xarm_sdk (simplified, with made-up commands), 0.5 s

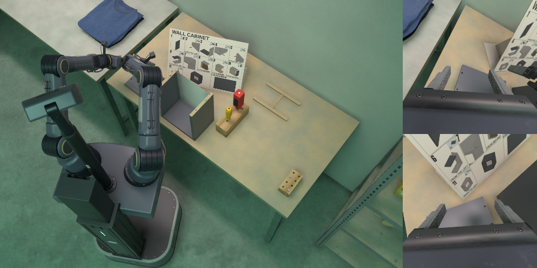R 622 -89 159, 42 -40 -81, -71 -70 -2, 104. L 665 99 178, 64 -43 -64, -32 -90 29, 80. Base. Camera -563 -603 1924, 44 12 -89, 18 -98 -4
right.set_servo_cartesian([621.6, -88.5, 159.4, -178.5, -35.5, -46.4])
right.set_gripper_position(800)
left.set_servo_cartesian([665.0, 99.5, 177.9, 155.4, -45.4, -1.5])
left.set_gripper_position(617)
base.move(0.0, 0.0, 0.0)

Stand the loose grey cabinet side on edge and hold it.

right.set_servo_cartesian([630.1, -127.4, 82.6, -151.0, -51.1, -62.8])
left.set_servo_cartesian([720.1, 48.5, 85.1, 144.5, -44.1, -3.0])
base.move(0.1, -0.2, 0.0)
